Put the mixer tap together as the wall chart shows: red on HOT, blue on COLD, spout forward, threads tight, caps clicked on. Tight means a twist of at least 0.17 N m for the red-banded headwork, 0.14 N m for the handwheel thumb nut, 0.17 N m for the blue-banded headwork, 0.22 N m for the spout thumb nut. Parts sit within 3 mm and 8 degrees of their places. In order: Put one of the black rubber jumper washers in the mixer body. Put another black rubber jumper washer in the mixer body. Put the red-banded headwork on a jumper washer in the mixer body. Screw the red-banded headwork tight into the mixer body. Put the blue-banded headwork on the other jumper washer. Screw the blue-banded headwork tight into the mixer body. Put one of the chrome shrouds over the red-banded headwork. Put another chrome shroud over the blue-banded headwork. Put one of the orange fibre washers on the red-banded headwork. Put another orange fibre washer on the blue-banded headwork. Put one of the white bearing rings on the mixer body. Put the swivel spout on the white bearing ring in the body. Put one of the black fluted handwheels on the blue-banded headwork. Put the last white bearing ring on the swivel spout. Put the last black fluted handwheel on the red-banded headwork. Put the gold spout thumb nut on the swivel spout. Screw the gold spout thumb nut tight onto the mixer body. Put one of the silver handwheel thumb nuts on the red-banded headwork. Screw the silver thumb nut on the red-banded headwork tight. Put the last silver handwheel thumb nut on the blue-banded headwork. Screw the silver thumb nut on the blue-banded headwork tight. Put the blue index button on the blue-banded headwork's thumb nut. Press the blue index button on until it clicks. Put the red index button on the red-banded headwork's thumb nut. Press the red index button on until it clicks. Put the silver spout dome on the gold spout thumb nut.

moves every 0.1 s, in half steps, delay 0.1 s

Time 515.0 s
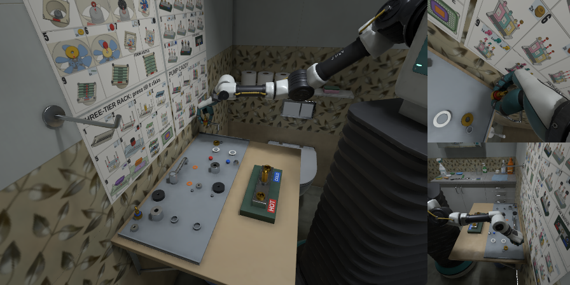C533 R489628493500600500406500535019t515530624i524564625m506564626r490542556l478542551e587571455

B508547481
B509553478
B510559475
R502498504 B511564473
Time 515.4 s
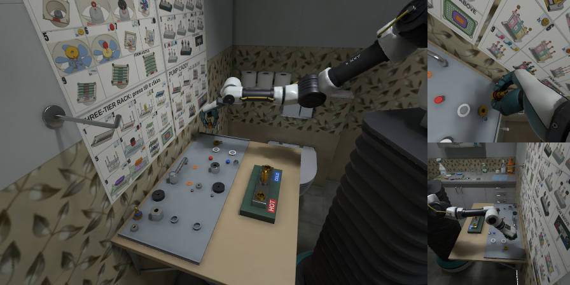C533 R495627480499600500408499540019t515530624i524564625m506564626r490542556l478542551e592572438

B512565473
B512566473
B511564473
B511560474
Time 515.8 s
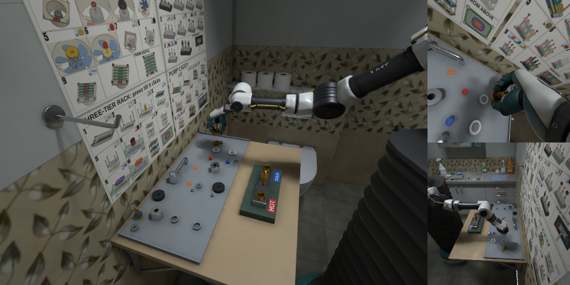C533 R504627464499600500412499548019t515530624i524564625m506564626r490542556l478542551e596571413

B510555477
B508548480
B507540483
B505531487
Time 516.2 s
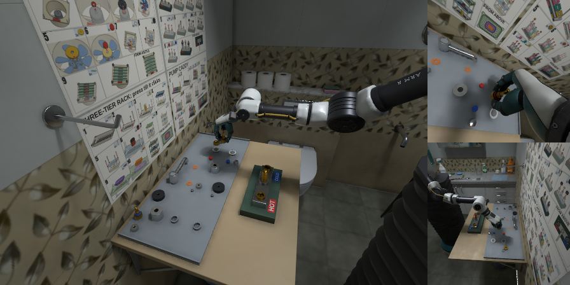C533 R510627448500600500416499554019t515530624i524564625m506564626r490542556l478542551e598571392

B503521491
B501510496
hold
hold
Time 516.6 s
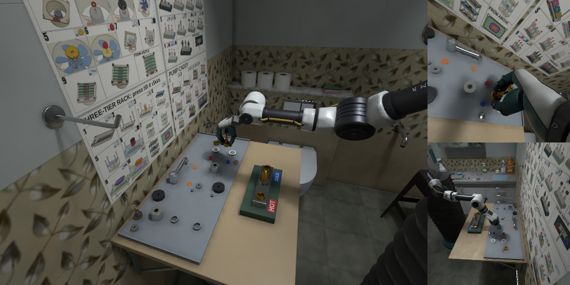C533 R513627442500600500417499556019t515530624i524564625m506564626r490542556l478542551e599571383

hold
hold
hold
hold
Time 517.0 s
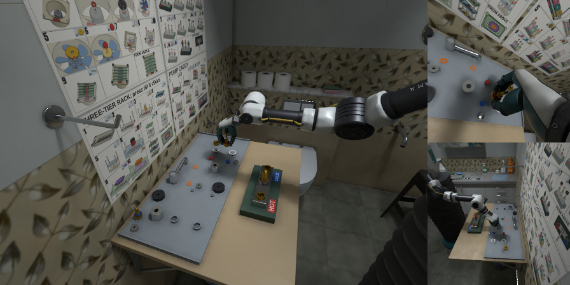C533 R513627443499600500417500556019t515530624i524564625m506564626r490542556l478542551e599571383

hold
hold
hold
hold
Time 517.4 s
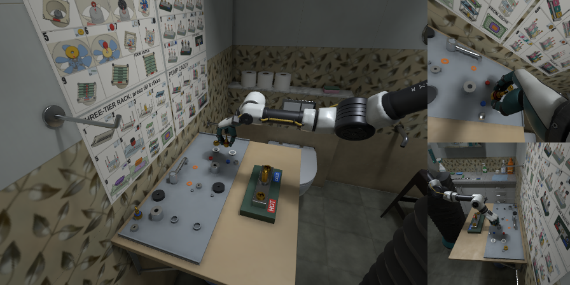C533 R513627442500600500417499556019t515530624i524564625m506564626r490542556l478542551e599571383

R505494489500492500500
R510494480500484500500
R516494467500470500500
R521492454500454500500
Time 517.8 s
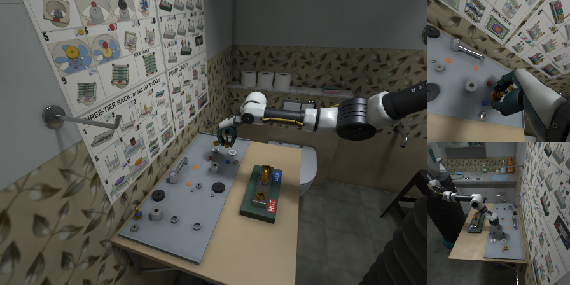C533 R513627441500600500414500552019t515530624i524564625m506564626r490542556l478542551e601572384

R527492438500436500500
R534492426500422500500
R538492414500412500500
R539492409500408500500i498489496r500501499
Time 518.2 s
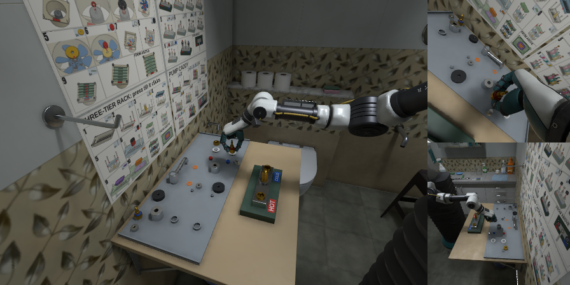C533 R519626429500600501400500510019t515530624i524564625m506564626r490542556l478542551e613572389

R540492408498406499500
R540492408498406499500
R539494409497406500500
R538498407498404499500
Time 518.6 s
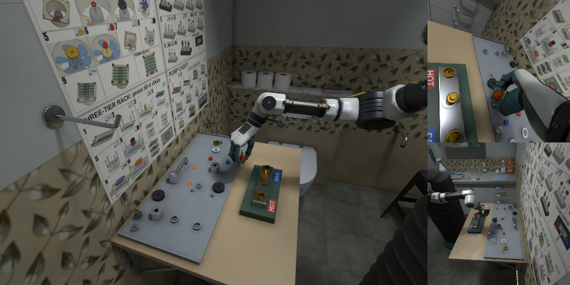C533 R527626410500600502416501445019t515530624i524564625m506564625r490543556l478542551e618570393

R539498405498404499500
R539500409498406499500
R534506419498416499500
R527510436500434497500
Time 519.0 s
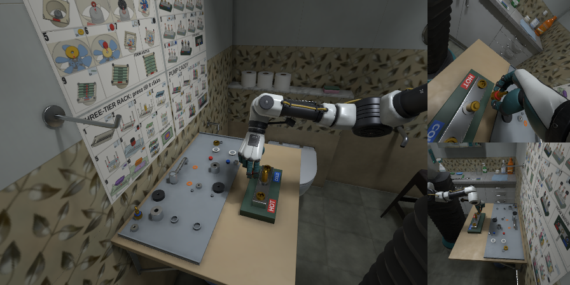C533 R535626391499600501471501404019t515530624i524564625m506564625r490543556l478542551e614574387

R518516459500458497500
R508518479498480499500
R503520492
R502516497
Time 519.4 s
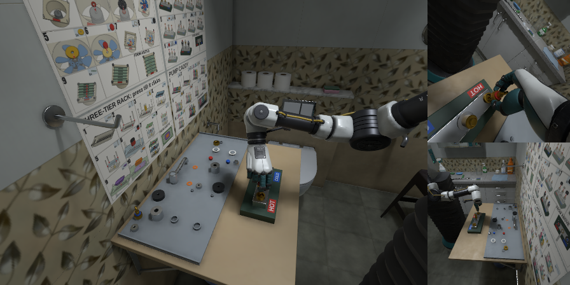C533 R539630381499600500505500400019t515530624i524564625m506564625r490543556l478542551e609579379

R501510498501500498500
R501506498
hold
hold
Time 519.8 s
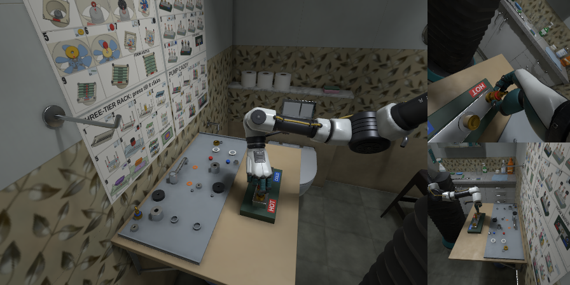C533 R539633381500600500505500400019t515530624i524564625m506564625r490543556l478542551e607579378

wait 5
R500496497
hold
hold
hold
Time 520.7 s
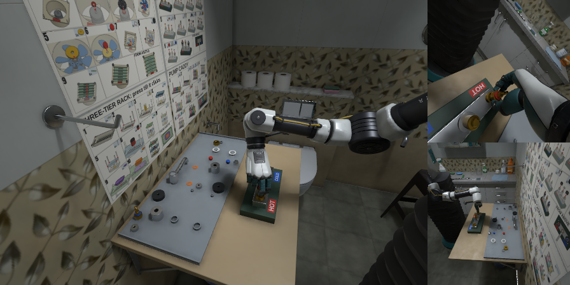C533 R539633381500600500505500400019t515530624i524564625m506564625r490543556l478542551e607579377

R502502497
R502506494
R502508494
R502508497
R503506500
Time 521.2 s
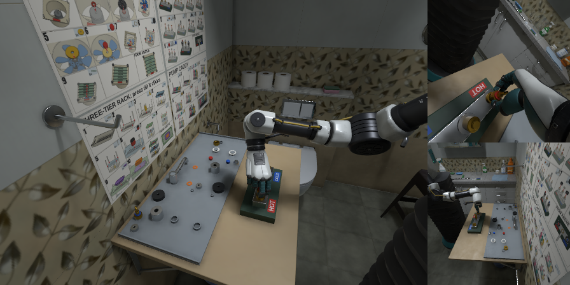C533 R539635381500600500505500400019t515530624i524564625m506564625r490543556l478542551e607580376

R501504498
R501502498
R501502498
hold
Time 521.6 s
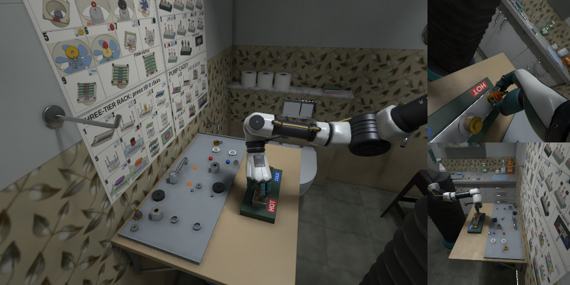C533 R539637381500600500505500400019t515530624i524564625m506564625r490543556l478542551e607580376

R501500498
hold
hold
R501498498500514500500t503520494i498490497m500490497
R501498498500534500500t502517495i498491498m500492497
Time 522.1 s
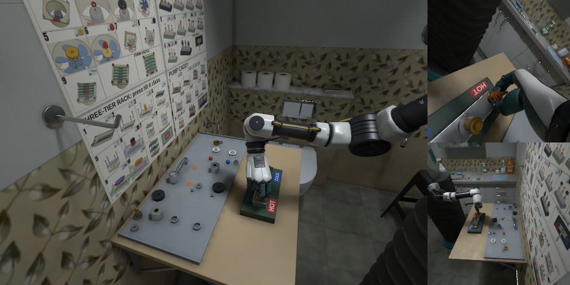C533 R539637381500600500505500400019t515530624i524564625m506564625r490543556l478542551e607580376

R503500500502556501500t502515496i498492498
R503500500502572501500t502513497i498493498m500493498
R504500498499588502500t501511497i498494498m500494498
R504500498499598502500t501510497i499495498m500495498
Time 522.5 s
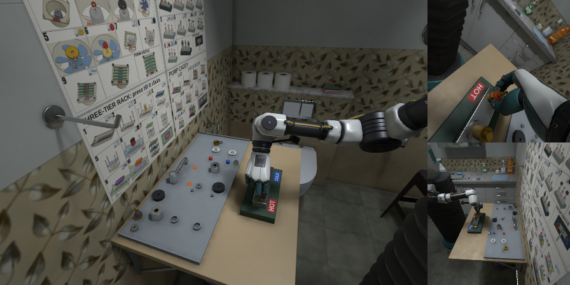C533 R539637381500600501469501405020t516530625i524564625m506564625r490543556l478542551e618581381

R504500498499598502500t501509498i499496499
R502500497500594500500
R502500497500594500500t502512497i499493499m500493498
R501500496499594502500t502514496i499492498m500492497
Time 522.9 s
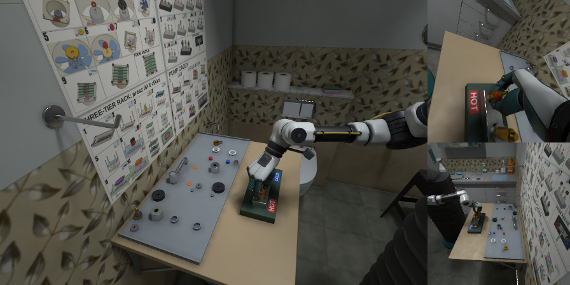C533 R539637381500600500415500448020t515530625i524565625m507565625r490543556l478542551e636581381

R501500496499594502500t502513497i499493498
R501500496500596500500t502512497m500494498
R501500496501598498500t502510497i498495498
R501500496501604498500m500495499
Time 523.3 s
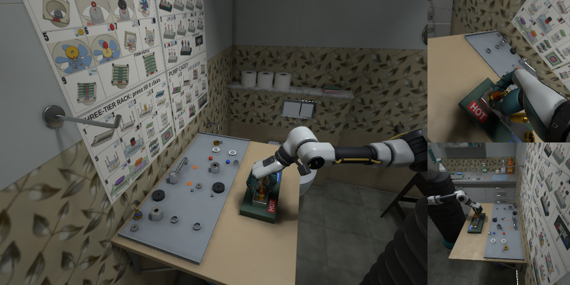C533 R539637381499600499401499514020t515530625i524564625m507564625r490543556l478542551e642590365

R501500496501606498500t502509498i499495499
R499500494501608498500t501511497m500493498
R499498494502598501500t502514496i499492498m499492497
R498498496502560501500
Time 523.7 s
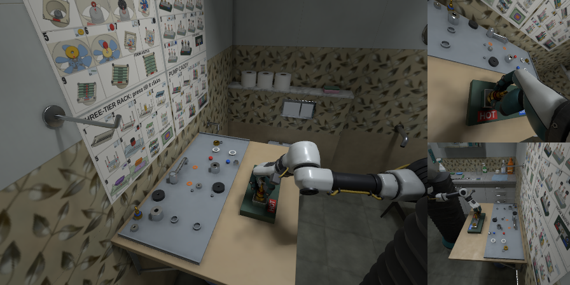C533 R539637380499600499438500579020t516529624i524565625m507565626r490543556l478542551e633596343

Rt502512497i498493498m500493498
R500498497i499494498
Rm500493498
Rt502508498i499496499m500495498
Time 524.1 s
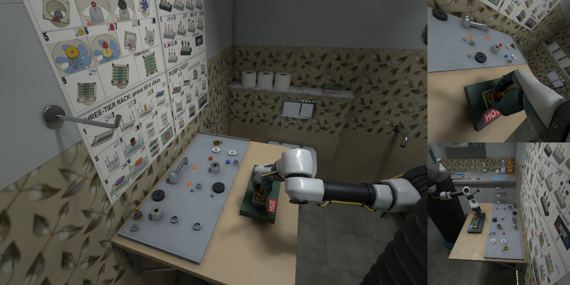C533 R539637380499600500461499592020t515529624i523564625m507565626r490543556l478542551e628596338

R500498497500498497500t500502500i499499500m500498500
R500498497498494499500t500499500i500501500m500501500
R500498497500486500500t500497500i500503500m500503500
R500498497500472500500t500495500i500505500m500506500r500500501
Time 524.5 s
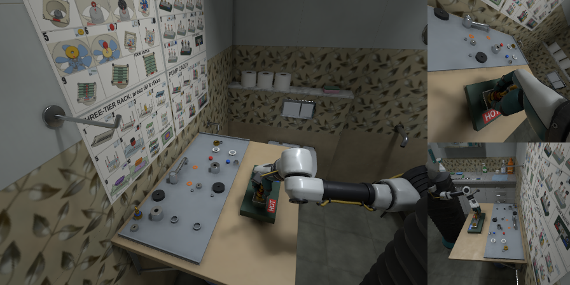C533 R539637380500600500460500592022t515529625i523565625m507565626r490543556l478542551e628596339

R501498498500450500500t500494500i500506500m500506499r500499502l500500503
R500496500502428501500t500496500i500503500m500504499r500498506l501498505
R500496500502410501500t500499500m500500499r500499504l500499503
R500494500500398500500r500497504l501498505
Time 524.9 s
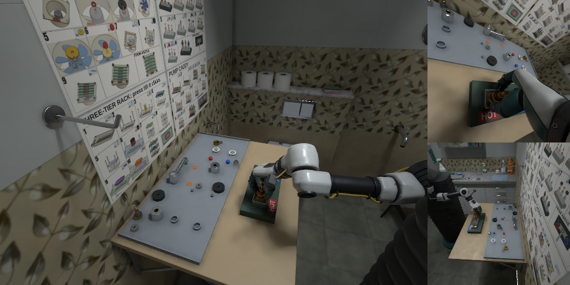C533 R539638380500600500430500571033t515523625i524571625m507572625r490542558l478541553e635596345

R500494500500398500500r500498504
R500496500500400500500l501499504
R500496497500402500500l500500502
R500496497500404500500r500501501
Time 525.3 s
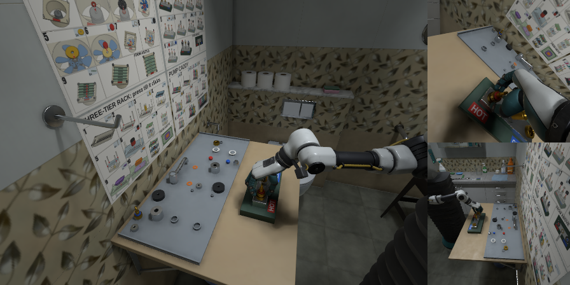C533 R539637380500600501400500506032t515523625i524570625m507571625r490539564l479539558e642589367

R498496499497408500500r500501501
R498496499498408499500r500501501
R498496499500404500500
R498496499500398500500r500500501
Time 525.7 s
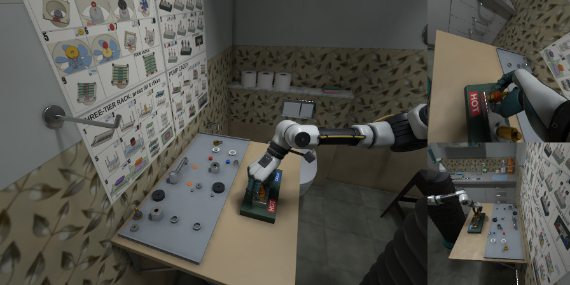C533 R539638380500600501419501441032t515523625i524570625m507571625r490540565l478539559e635581381

R498496499498394499500
R498494499498392499500
R500494497498410499500
R501494496500450497500
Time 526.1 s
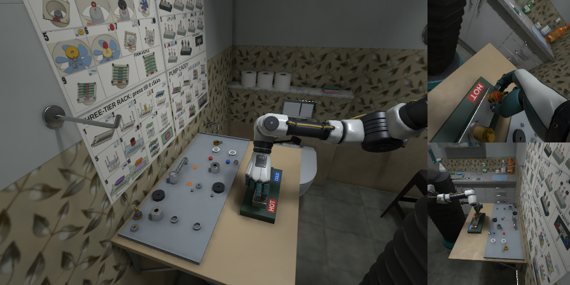C533 R539638381498600501483500401032t515523625i524570625m507571625r490540566l478539559e615581379

R502494497500482497500
hold
hold
hold
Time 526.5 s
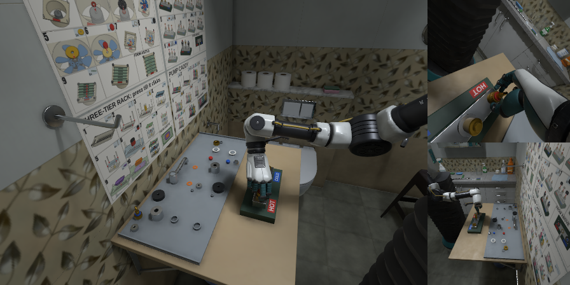C533 R539637380499600499505500400032t515523625i524570625m507571625r490540566l478539559e607580376

Rt500505500i500497500m500497500
R500498497502506501500t500506500i500496500m500495500
R500498497502516501500i500495500
R503496500500526500500t500501499i500496500m500496500
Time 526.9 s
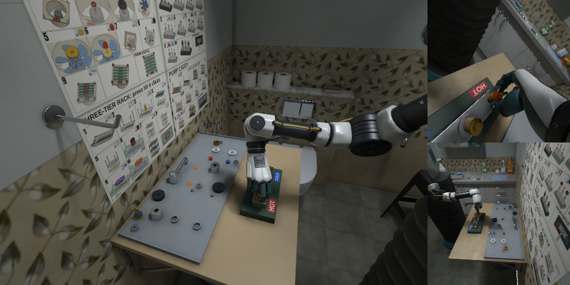C533 R539637380499600500504500400027t515526625i524568625m507568625r490540566l478539559e608580376

R503496500500548500500t501506498i500499499m500499499
R502498497500570500500t502514496i499497498m499497498r500500498l501500498
R502498497500588500500t502520494i499493498m499494497r500500497
R502496497499598502500t502520494i499492498m499492497l501500497
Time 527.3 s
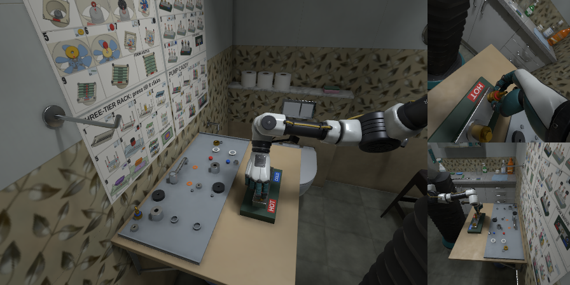C533 R539637381500600501477501403023t514528624i524566625m507565625r490540566l478539559e618581380

R501496496499598502500r500500497
R499496494499594502500i498491497m500491497r500500497l501500498
R498496496500592503500t504518494l500500498
R498496496500594503500r500500497l500500498
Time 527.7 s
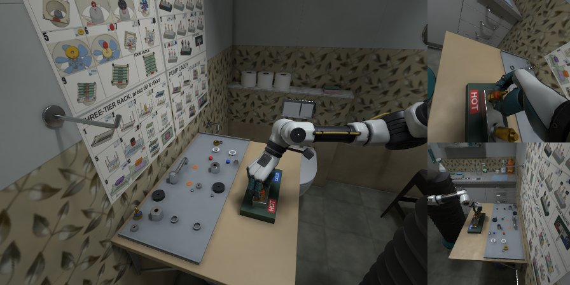C533 R539637381501600500415501447019t513531624i524565625m505565624r490540562l479539556e636581381

R498496496500594503500t504519494l500500498
R498496496502596501500
R497496498502598501500i499491498r500501498l500501498
R497496498500604500500
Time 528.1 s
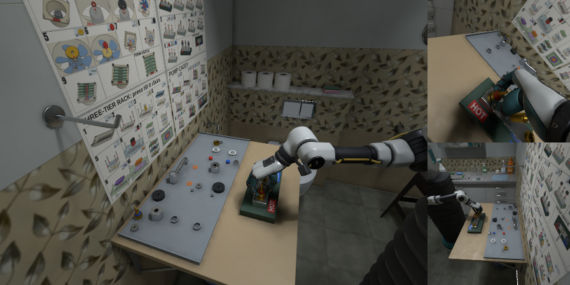C533 R540637381499600499400499504019t513531624i523565624m505564624r490540559l479540554e643590365

R497496498501608498500
R497498498501608498500t504518494r500501499l500501499
R497496498503598500500
R498496499503560500500t504517495i498492497m500493497r500501499l500501499
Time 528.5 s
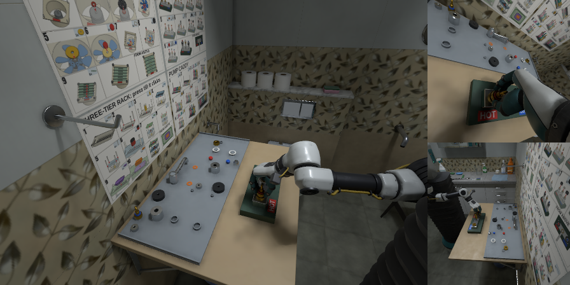C533 R539637380499600499438500579019t513531624i524565625m506564624r490541558l478541552e633596344

Rt504516496m500494498r499501499
R498496499501504498500i498493498
Rt504516495r499501499
R498496499t503511497i499495499m500496499
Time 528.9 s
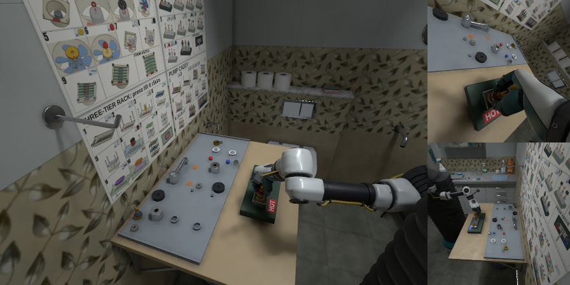C533 R539637380499600500461500592019t513530624i524564625m505564624r490542557l478542551e628596339

R498496499500498500500t501503499i500498499m500499499
R498496499500494500500t500499500i500501500m500501500r500499500
R498496499500484500500t500497500i500503500m500503500
R498496499502472501500t500496500i500504500m500504500
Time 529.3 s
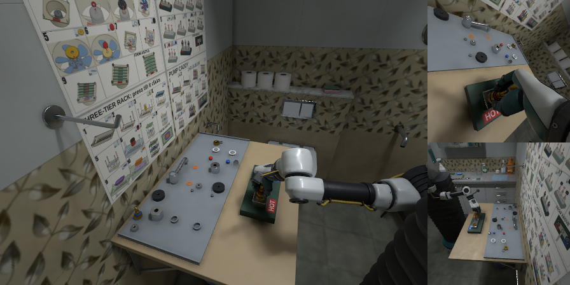C533 R539637380499600500459500591022t513529624i524565625m505565624r490542556l478542551e628596339

R501498498503450500500i500503500
R501498498501428498500i500501500m500501500
R501498498500410500500t500498500i500499500r500500501l500500501
R501498498500400500500t501498500i500501500m501501500r500499504l500500503
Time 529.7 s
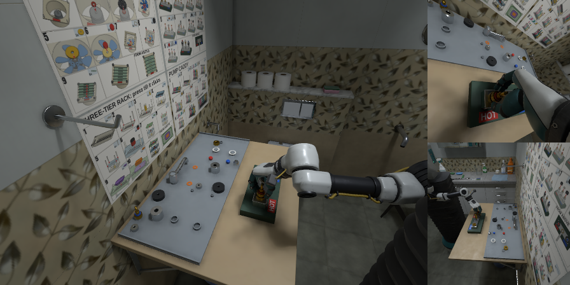C533 R539637380500600501430499571029t513525624i524569625m505569624r490541556l478542551e635596345

R501498498500396500500r500499503l500499504
R500498497500400500500r500499506l501498505
R500496497500404500500t501500500m500501501r500500505l500499503
R500496497498406499500
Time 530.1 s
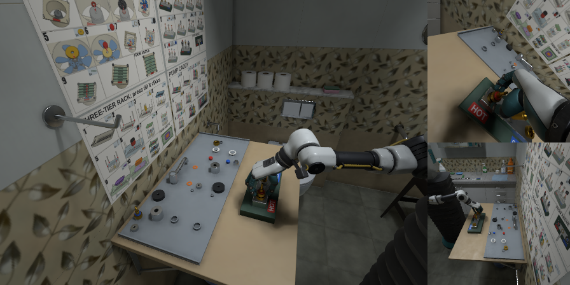C533 R539637380500600501400500505031t514523624i524570625m506569624r490540560l478541555e642589366

R498496499498406499500r500501503l500500502
R500496500498406499500r500500502
R500496500498404499500i500501501
R498496499498398499500
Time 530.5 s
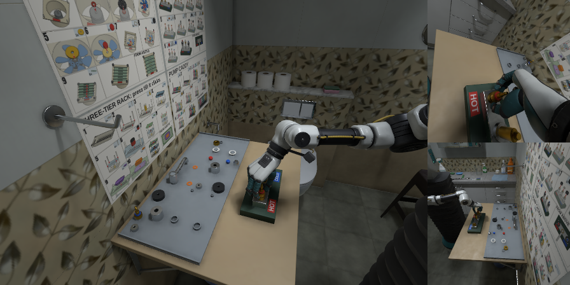C533 R539638380500600501419501441032t515523624i524570625m506570625r490540565l478540558e635581381

R500496497498396499500l501499501
R500496497498394499500
R500496497498408499500
R499494494498446499500
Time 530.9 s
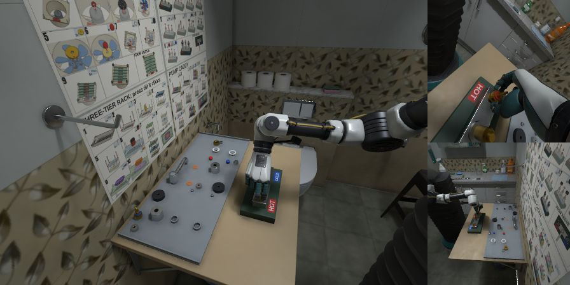C533 R539638381499600501482501402032t515523624i524571626m506570625r490540566l479539559e615581379

hold
hold
hold
hold
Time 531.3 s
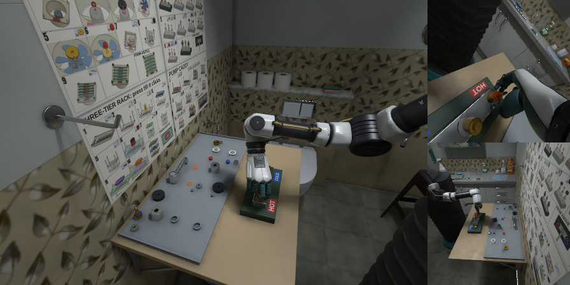C533 R539637380499600500505500400032t515523624i524571626m506570625r490540566l479539559e607580376

R501498498501502498500t500503500i500495500m500496500
R501498498501506498500t500505500i500493500m500495500
R501496498500514500500m500495500
R501496498500526500500t500504500m500496500
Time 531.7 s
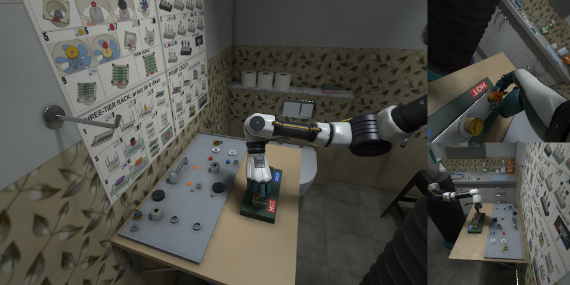C533 R539637380500600500503500400027t515526624i524567626m506567625r490540566l479539559e607580376

R502498497500548500500t501504499i499497499m500498499
R502498497499570502500t502511497i499493498m500495498r500501498l500500498
R504498498499588502500t503518494i498490496m500493496r500500497l501500497
R501496498502598501500t503517495i499492497m500493497
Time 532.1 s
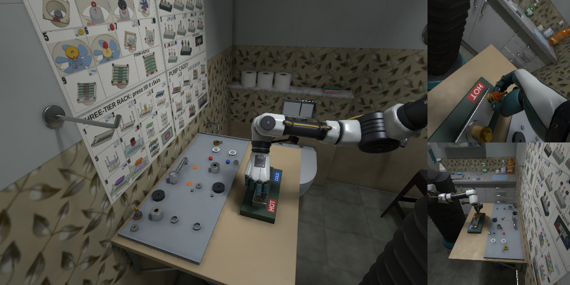C533 R539638380500600500470500405022t514527624i524564626m506564625r490540565l479539559e618581380

R501496498502598501500t503517495i499491497m500492497r500500497l501501497
R501496496499596502500t503518495i498489497m499490497r500500497
R501496496499594502500t503519494l500500498
R500496497500594503500t503518494r500500497l500500498
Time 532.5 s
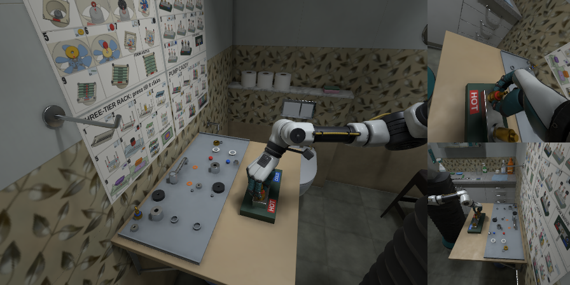C533 R539638381500600500415500447020t514529624i524563625m506564625r490540562l479540555e636582381

R500496497502594501500t503515496i499492498m500492497l500500498
R500496497502596501500t503513497m501494498r500501497l500501498
R500496497502598501500t503512497i499493498m501495498l500501498
R500496497501602498500t503510498i499494498r500501498
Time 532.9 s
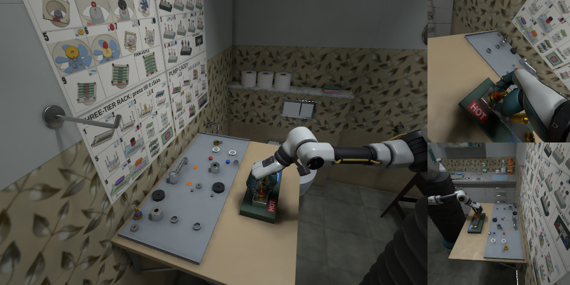C533 R539638380499600499401500514020t514529624i524563625m506564625r490540559l479540553e642590365

R500498497501608498500t503508498i499495498m500496498r500501498l500501499
R500498497501610498500t502506499i499496499m500497499
R500496497503600500500t502505499i499497499r500502500
R500496497503560500500t502506499i499496499m499496499l500500501
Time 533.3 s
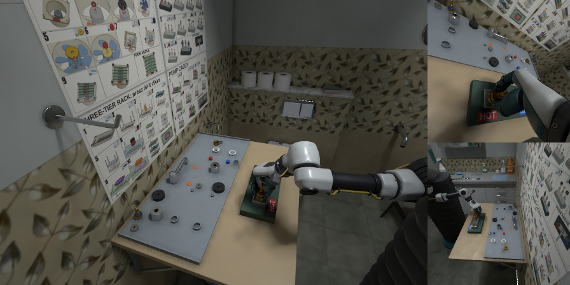C533 R539638381499600499438500579021t515528624i524563625m507564625r490542556l478541551e633596344

R500496497t502507498m499495498
R501496498501504498500
Rt502504499i499497499m500497498
Rt501503499i499498499m500498499
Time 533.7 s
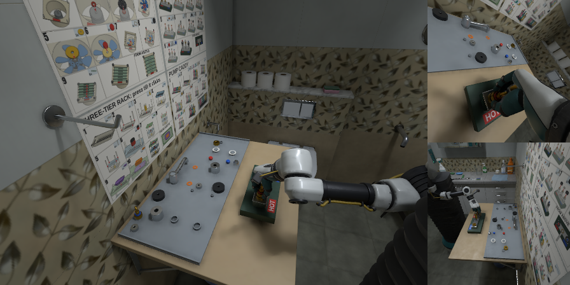C533 R539638380499600500461499592021t515528624i524563625m506564625r490543557l478541552e627596339

R500496497500498500500t500501500i500499500m500499500
R500496497500494500500t499499500i500501500m500501500
R501496498500484500500t499497500i500503500m500503500
R501498498500472500500t500495500i500505500m500505500
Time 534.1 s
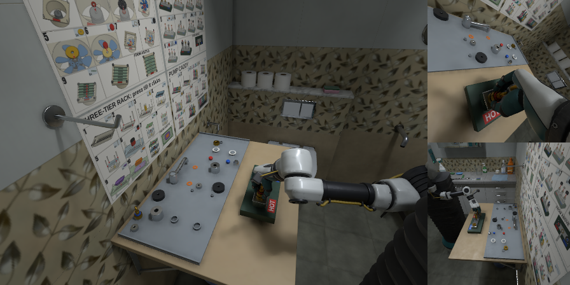C533 R539637380499600500459499591022t515527624i524564626m506565625r490543557l478541552e628596339

R501498498500448500500t500496500
R501498498500426500500t500498500i500504500m500503500r500499502l500500502
R501498498500410500500
R500496500500400500500r500497504l501498503
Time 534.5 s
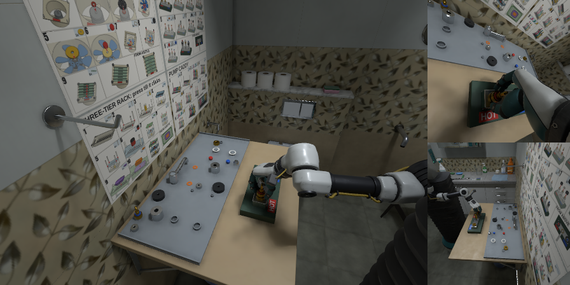C533 R539638380500600500429500571032t515523624i524569625m506570625r490543557l478541552e635596346

R498496499500400500500r500499503l500499503
R500496497500400500500
R500496497500402500500r500500502l500500502
R500496497499406502500r500500502
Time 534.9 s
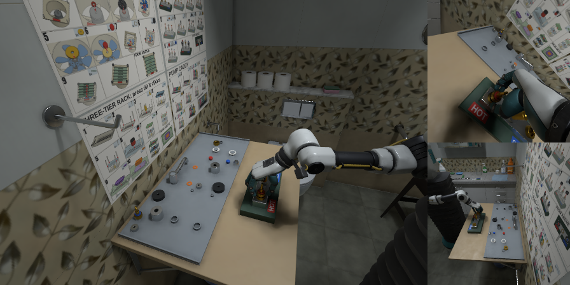C533 R539638380500600501400500505032t515523624i524570625m506570625r490541561l478540556e642589367

R498496499499408502500l501500502
R498496499498408499500r500500502
R498496499498406499500r500500502
R498496499498400499500l500499501
